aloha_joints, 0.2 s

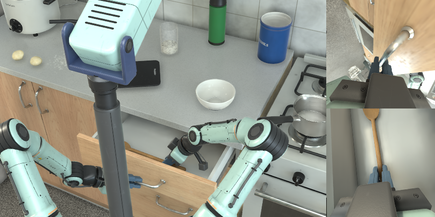R joints 52 31 59 118 -39 22 -35, 371 -131 787, 30 48 -83, 85 -53 0, 12. L joints 12 27 13 133 84 37 -50, 271 -18 805, 15 -88 -46, 52 -32 79, 12. Torso joints 237. Camera -738 -90 1987, 76 -2 -65, -6 -100 -4
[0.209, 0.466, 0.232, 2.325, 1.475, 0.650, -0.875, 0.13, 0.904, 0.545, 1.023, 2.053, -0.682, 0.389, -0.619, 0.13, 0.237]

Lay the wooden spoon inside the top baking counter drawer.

[0.210, 0.468, 0.229, 2.325, 1.468, 0.650, -0.871, 0.01, 0.903, 0.547, 1.019, 2.054, -0.685, 0.384, -0.619, 0.01, 0.237]
